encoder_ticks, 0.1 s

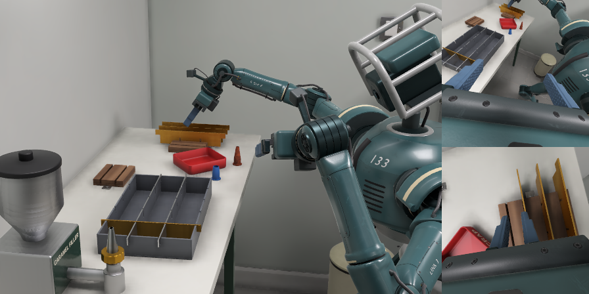R joints 73 89 -55 70 -96 73 -1, 446 -695 96, 53 -18 -83, -32 -95 0, 22. L joints 71 48 -16 111 -54 89 -17, 350 146 294, 1 -90 -44, -100 1 -5, 110. Torso joints 263. Base. Camera 674 1238 713, -16 -93 -34, -99 17 1
2883,3064,1418,2845,958,2876,2032,22,2853,2588,1862,3315,1434,3060,1856,110,263,0,0,2048

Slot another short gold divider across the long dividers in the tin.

2842,3076,1387,2817,1000,2807,1996,22,2853,2589,1862,3314,1434,3060,1856,110,263,0,0,2048
